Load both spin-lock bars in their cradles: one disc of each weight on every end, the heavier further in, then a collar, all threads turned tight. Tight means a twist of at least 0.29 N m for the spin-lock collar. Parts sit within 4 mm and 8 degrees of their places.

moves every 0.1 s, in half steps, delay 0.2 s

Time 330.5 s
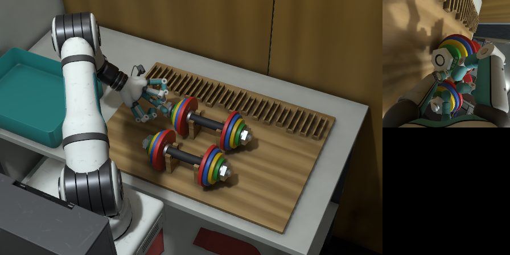C547 R468812564580557481516450415024t500505644i526491608m516522609r484522608l474491608e428699510

R479514491t500491505
R481462505t500493504
R493420528t500499500
R524430556t500503498
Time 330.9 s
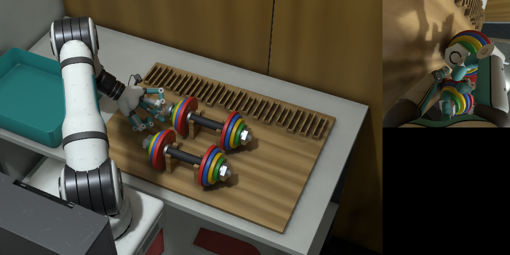C547 R464819562580557481516450415022t500498648i526491608m516522609r484522608l474491608e426703512

R551464567
R547498538
R525516495
R499514463
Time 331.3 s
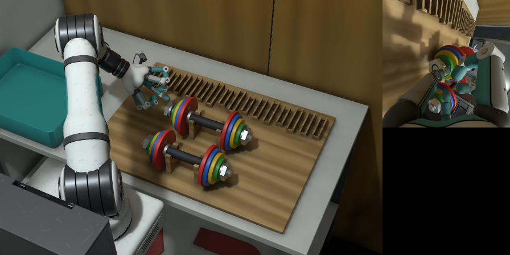C547 R471807573579558480515450415021t500500647i526491608m516522609r484522608l474491608e429700511

R485504452
R480518448
R483532458
R490544474t500495503
